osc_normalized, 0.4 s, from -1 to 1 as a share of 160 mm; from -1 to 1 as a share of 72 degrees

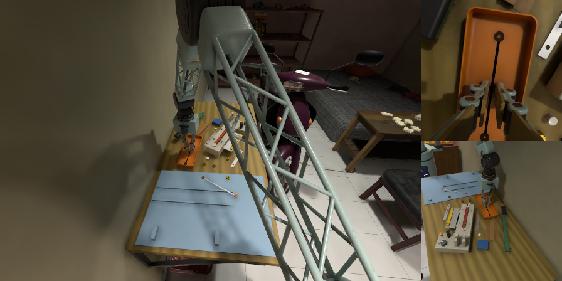R 770 407 27, 0 0 -100, -9 -100 0, 12. Camera 63 217 760, 73 6 -68, 9 -100 0

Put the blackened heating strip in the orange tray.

[-0.014, -0.011, 0.094, 0.000, 0.001, 0.024, 0.61]
